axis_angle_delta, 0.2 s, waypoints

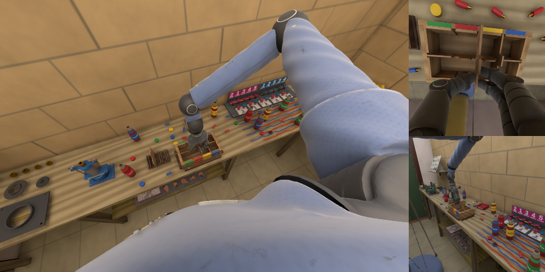R 535 -100 949, 4 -7 -100, 15 -99 7, 0, tips 0 -11 176, 15 11 178, -15 10 178. Base. Head -15 57. Camera 126 -23 1726, 52 -14 -84, -26 -97 0

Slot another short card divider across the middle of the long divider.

position: 0.0 0.1 0.0; rotation: 0.88 -0.43 0.18 0.1; thumb: 0.0 1.3 -0.6; index: 0.0 -0.9 -0.4; middle: 0.0 -1.0 -0.4
base: 0.0 0.0 0.0
